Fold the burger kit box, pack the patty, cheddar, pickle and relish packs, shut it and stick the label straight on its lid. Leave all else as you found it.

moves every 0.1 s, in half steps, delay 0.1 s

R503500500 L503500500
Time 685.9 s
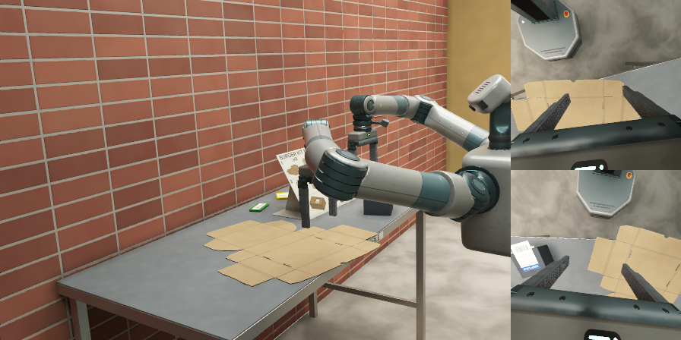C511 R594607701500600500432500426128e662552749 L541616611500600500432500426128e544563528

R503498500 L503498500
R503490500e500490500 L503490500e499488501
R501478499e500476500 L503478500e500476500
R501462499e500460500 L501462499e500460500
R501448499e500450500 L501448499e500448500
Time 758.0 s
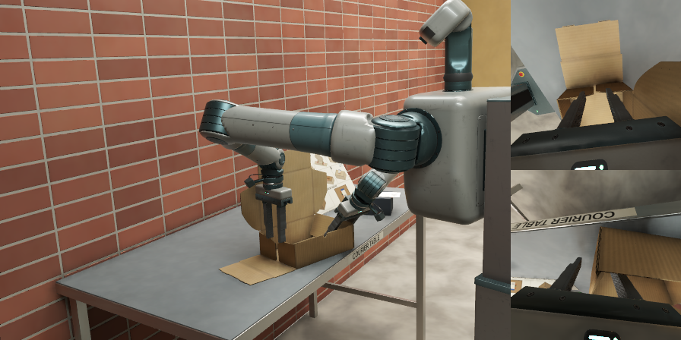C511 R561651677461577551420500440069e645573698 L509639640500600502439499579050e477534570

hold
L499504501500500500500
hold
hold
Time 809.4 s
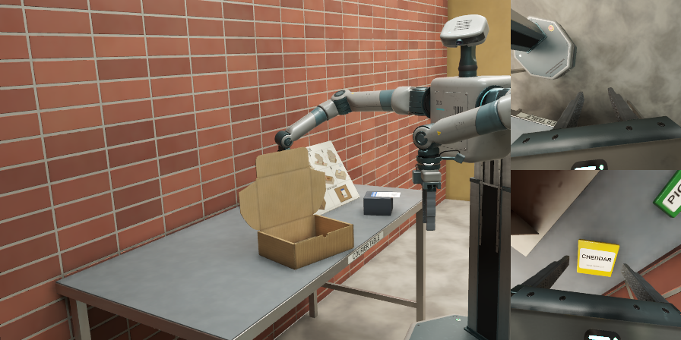C511 R530652850500598522400500500128e604547853 L622625609500600500483500402060e679530552

R501526501
hold
hold
hold
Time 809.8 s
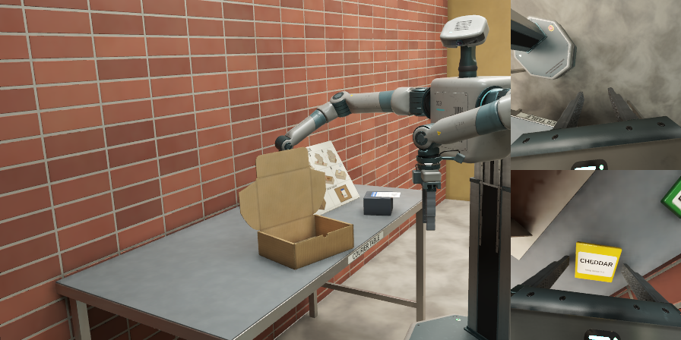C511 R530656850501598522400501500128e602550852 L622625609500600500483500402060e679531552

R501502499501500501460
R501502499501500501460
R503500500500500500461
R503500500
hold
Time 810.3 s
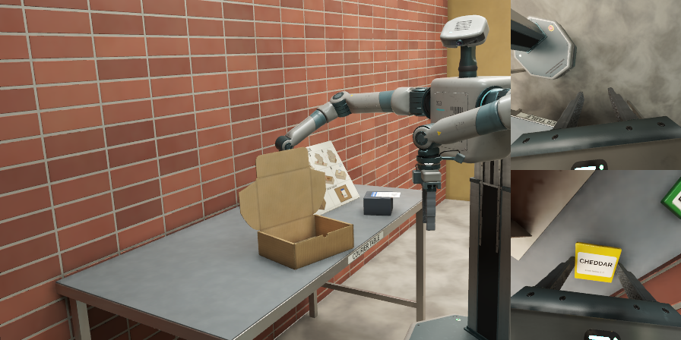C511 R530656850500598522400500500099e602550852 L622625609500600500483500402060e679531552

hold
R500496500
R500474500
R501444499
R501406499
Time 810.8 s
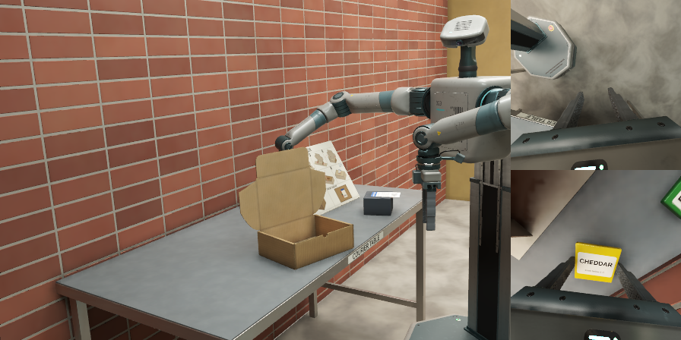C511 R530656850501598522400501500099e602549852 L622625609500600500483500402060e679531552

R503376497500498500500
R502360493e534458523
R503354492e527456518
R502352485500496500500
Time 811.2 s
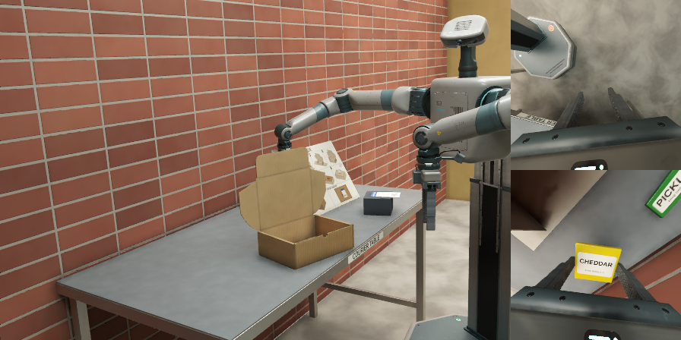C511 R530637849500598521400500499099e608543857 L622625609500600500483500402060e679530552

R502352479501496499500
R504354469501492499500
R505356458501490499500
R507362445501488499500
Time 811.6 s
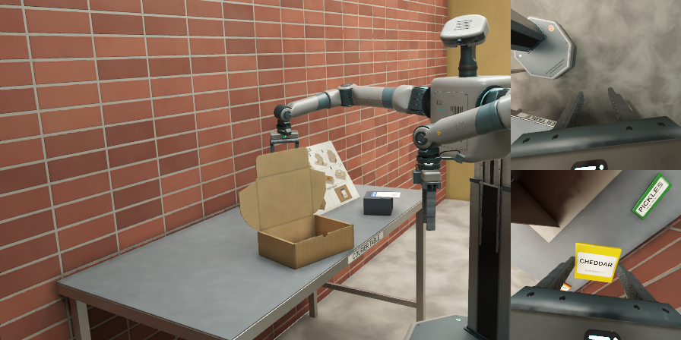C511 R530614846499598522400500496099e610538858 L622625609500600500483500402060e678530552

R511368431500486500500e489458488
R513378416500482500500
R518388403500480500500
R521404389500478500500
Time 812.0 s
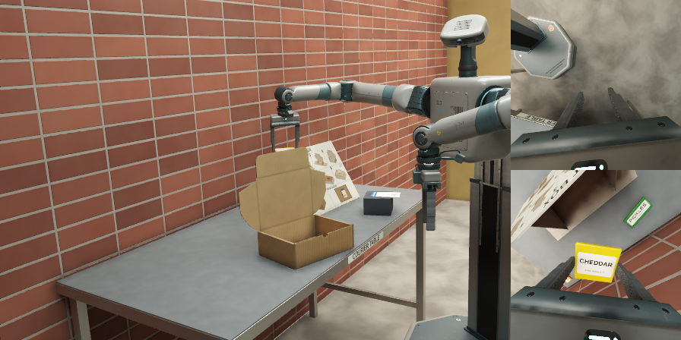C511 R531596837498598522401500489099e610534857 L622625609500600500483500402060e678530552

R524416381500476500500
R529430371500474500500
R534440367499474499500e468456464
R538450363499474499500
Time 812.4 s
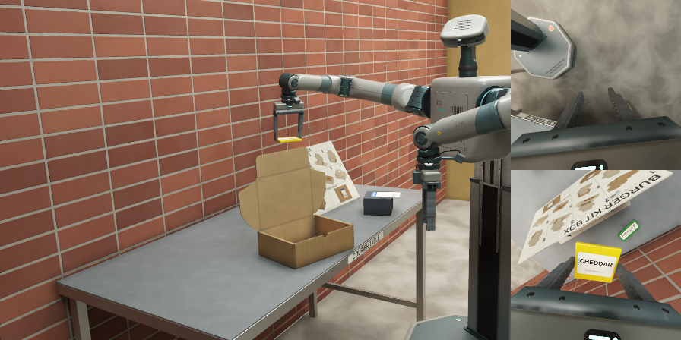C511 R534581817494597522403499475099e605527852 L622625609500600500483500402060e679530552

R541460360499476499500
R543468359499476499500
R544476358499476499500
R547482358499476499500e452458438
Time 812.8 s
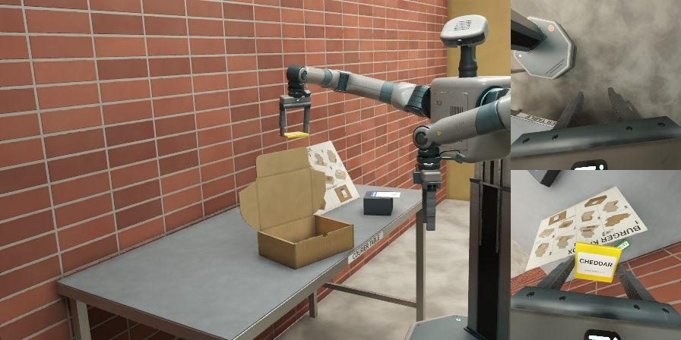C511 R539575798492597521407500464099e600522847 L622625609500600500483500402060e679530552

R551486357500478500500
R551490357500478500500
R554494357499480499500
R554498357499480499500e448462412
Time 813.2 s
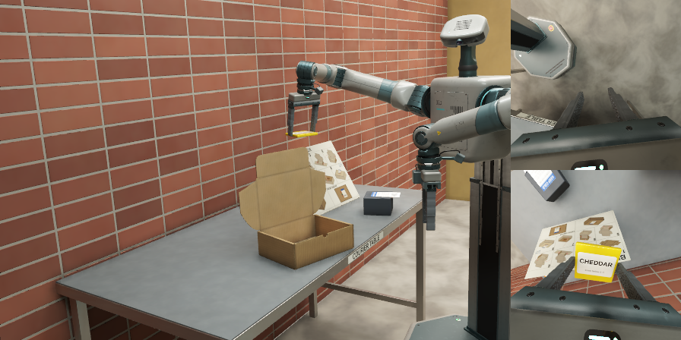C511 R546572777489597520412500453099e593515838 L622625609500600500483500402060e678530552

R554502357499482499500e450460405
R555506358499482499500
R555508358499484499500
R554512360499486499500
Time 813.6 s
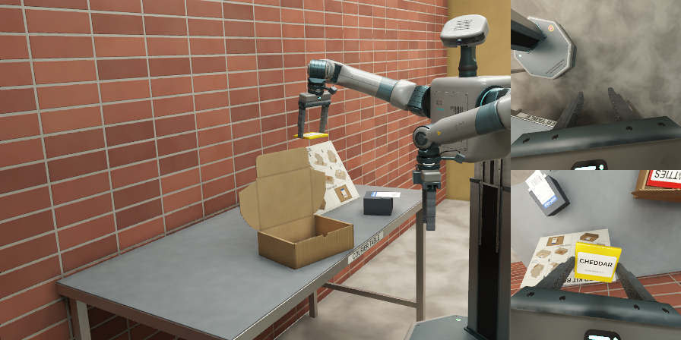C511 R554572755488597519417500445099e585510823 L622625609500600500483500402060e678530552

R554516360497486500500
R551522360497488500500e458478373
R550524358499490501500
R545530359500492500500
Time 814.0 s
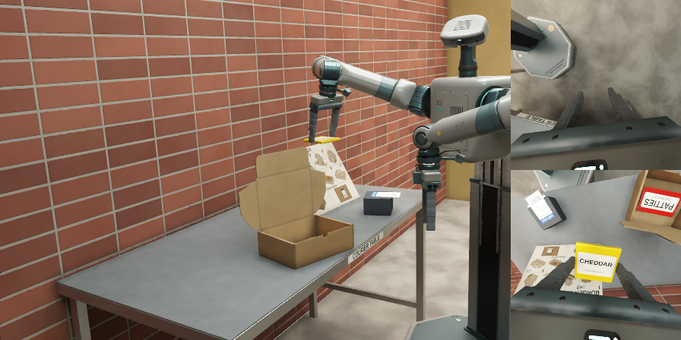C511 R562574733487597518421500439099e577506805 L622625609500600500483500402060e679530552

R543538359499492499500
R534546362
R527552363
R517562366499500501500
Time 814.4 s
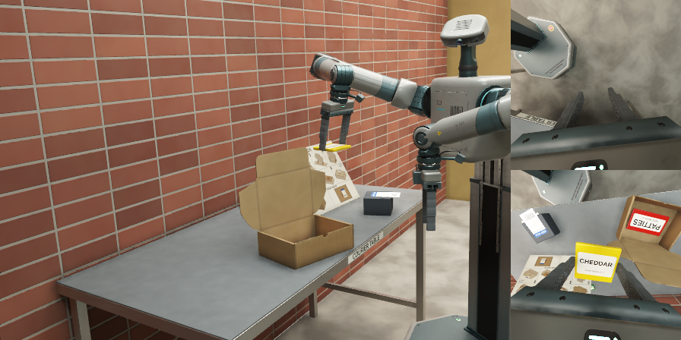C511 R568580708486597518424501435099e571506778 L622625609500600500483500402060e678530552

R504570370e488534365
R488580376499502501500
R473588384499504501500
R459594395499506501500
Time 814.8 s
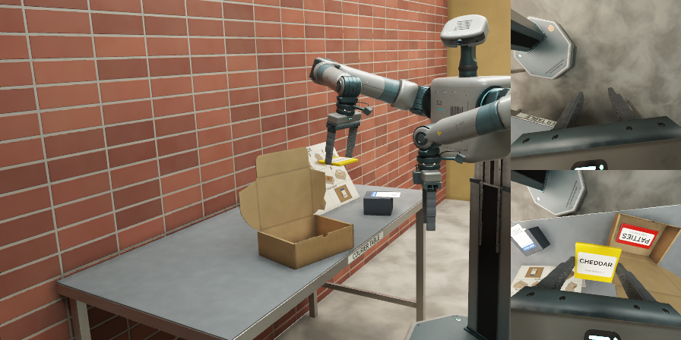C511 R569589691487597518424501436099e570510762 L622625609500600500483500402060e679530552

R445598404499506501500
R434600415497506503500
R423600424497506503500
R414602432e507576424
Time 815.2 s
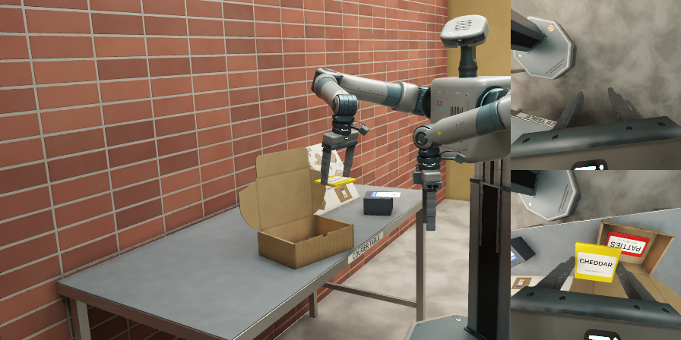C511 R562603674488598518421502438099e569521745 L622625609500600500483500402060e679530552

R408600437
R402598443500502503500
R403594450
R427568467
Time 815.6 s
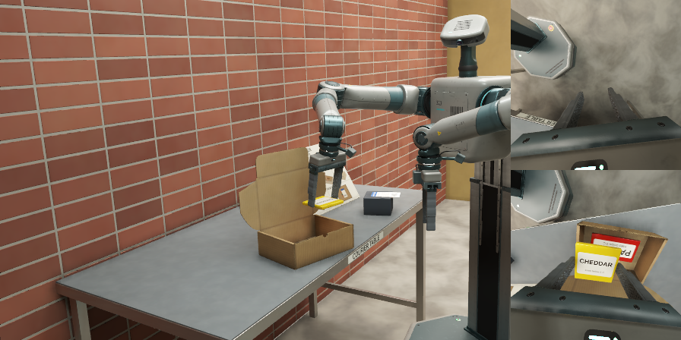C511 R549619664488598518420502440099e571533733 L622625609500600500483500402060e679530552

R456540484
R479516498
R493506504497500503500
hold
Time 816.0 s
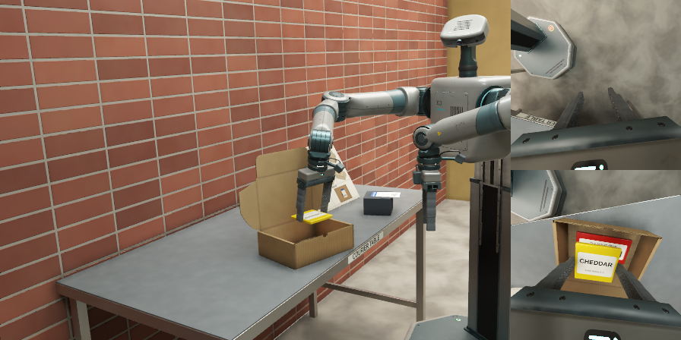C511 R540627659487597518420501440099e573541726 L622625609500600500483500402060e679530552

hold
R500500503
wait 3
R500498506
hold
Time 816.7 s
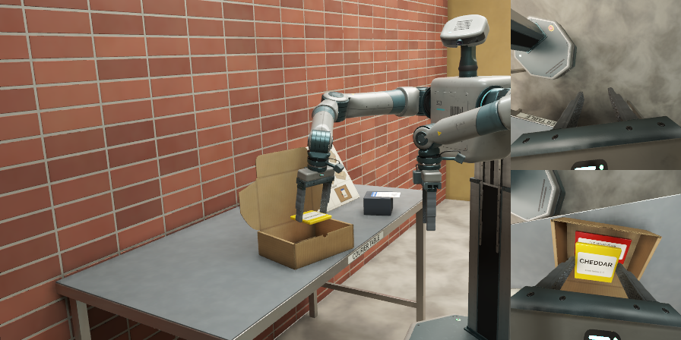C511 R540627659487598518420500440099e573542726 L622625609500600500483500402060e679530552

hold
hold
hold
R501530501
R501560501
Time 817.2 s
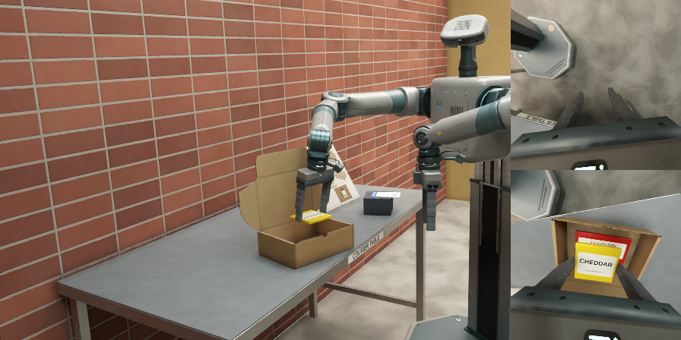C511 R539627659487598518420500440099e572541727 L622625609500600500483500402060e679530552

R501586501
R501594501e508554485
R503594500
R504590502
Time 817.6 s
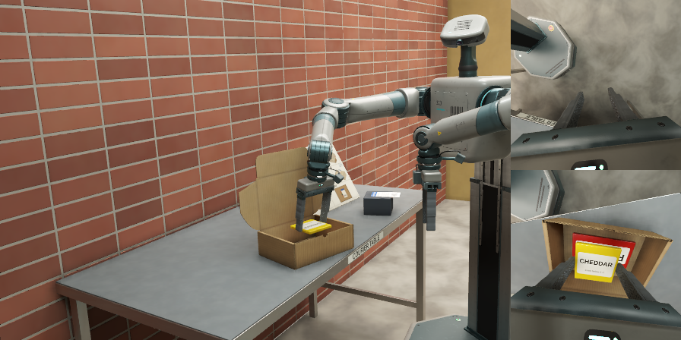C511 R539637659487598518420500440099e573548725 L622625609500600500483500402060e679530552

R503576503
R503560503
R500538503
hold
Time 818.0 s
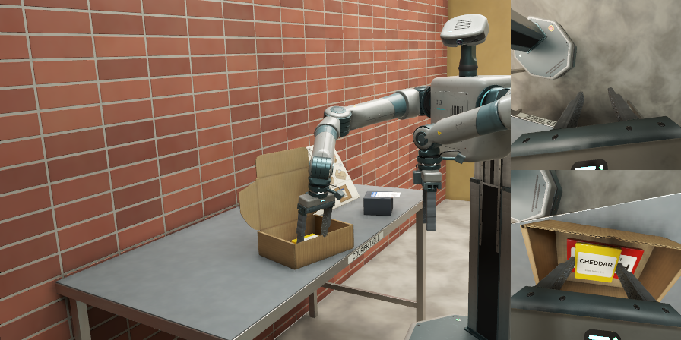C511 R540651659487598518420500440099e575557723 L622625609500600500483500402060e678530552

hold
hold
hold
R501502501500500500511
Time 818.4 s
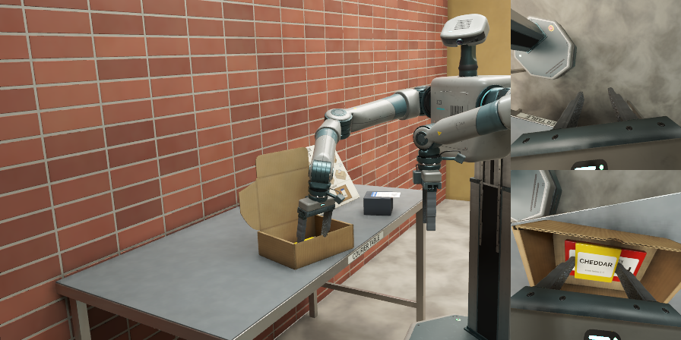C511 R539652659487598518420500440099e575558723 L622625609500600500483500402060e678530552

hold
hold
hold
R503476503
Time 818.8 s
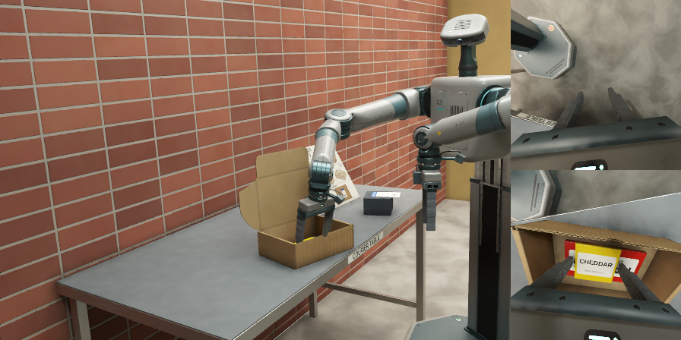C511 R539652659487598518420500440110e575558723 L622625609500600500483500402060e678530552

R501432501
R501390501e486426518
R503362503e485408519
R519376521500492500500e481406542
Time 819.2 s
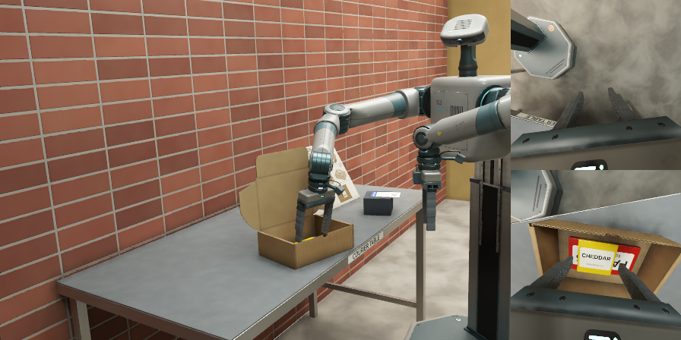C511 R539642659487598518420500440110e574553724 L622625609500600500483500402060e678530552

R547414546500478500500
R573458574501462499500
R589484595500454497500
R592496605500448497500
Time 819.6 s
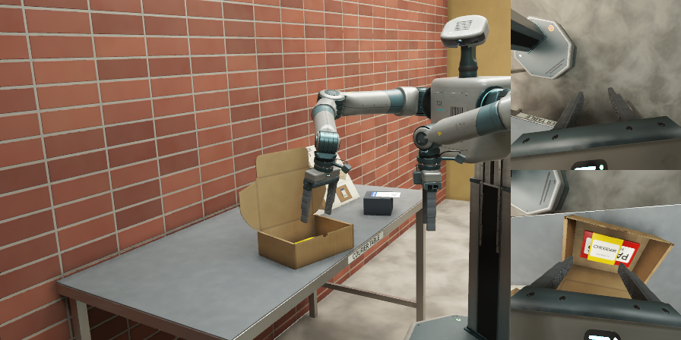C511 R546629666484597516428500431110e570540733 L622625609500600500483500402060e679531552

R591498609500448497500e476462619
R585496612500446497500
R581490613500446497500
R573484617500446497500
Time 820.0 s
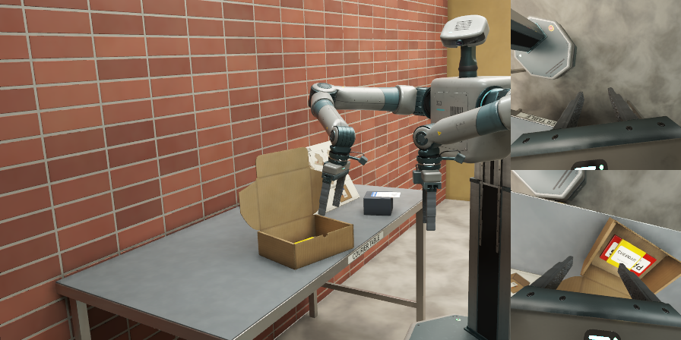C511 R559628682481598511450499414110e566534752 L622625609500600500483500402060e679531552

R565476622500446497500
R555468626503446497500
R544458630503446497500e514458641
R534450631503448497500e524454651
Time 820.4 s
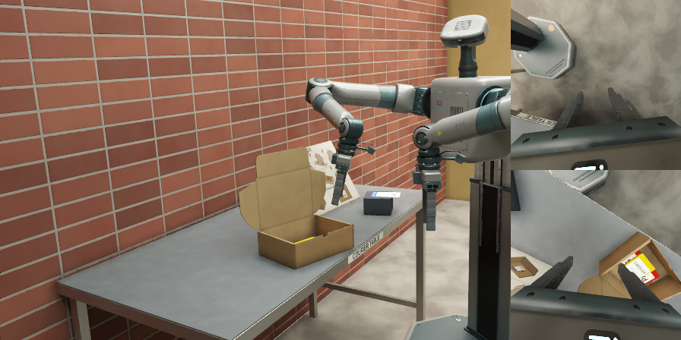C511 R568624700479598505476499403110e565529771 L622625609500600500483500402060e679531552

R523442633500448497500e537454663
R510436634500450497500
R496430633501452499500
R483426631501454499500
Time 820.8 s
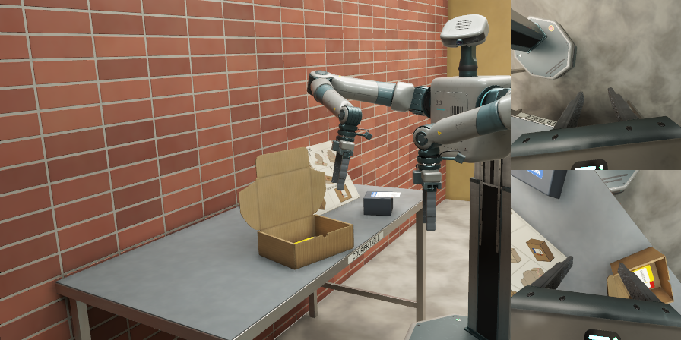C511 R571615720479598499504500400110e569522796 L622625609500600500483500402060e679530552

R472424627501458499500
R463422623501460499500e591484658
R454422619501464499500
R446422613501466499500
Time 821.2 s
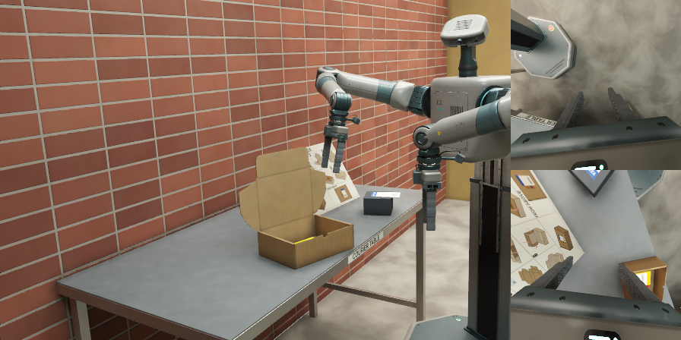C511 R567603739480598494526500404110e581518823 L622625609500600500483500402060e679530552

R439422612501466499500
R432424610501468501500
R425426608501468501500
R421430606501468501500e555512558
